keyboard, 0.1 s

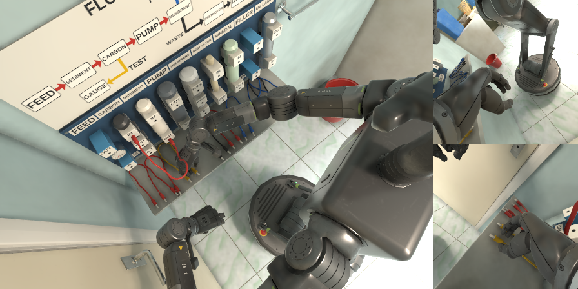R -208 937 269, 0 100 0, -69 0 -73, 21, tips 15 29 124, 24 65 125, 6 65 125, -10 40 66, -21 39 60. L -114 910 44, 0 100 0, -89 0 -46, 21, tips 14 -29 124, 23 -64 125, 6 -65 126, -10 -40 66, -22 -39 59. Base. Camera 972, -10 92 37, 99 11 0

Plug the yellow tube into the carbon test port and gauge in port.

R> d1 f4
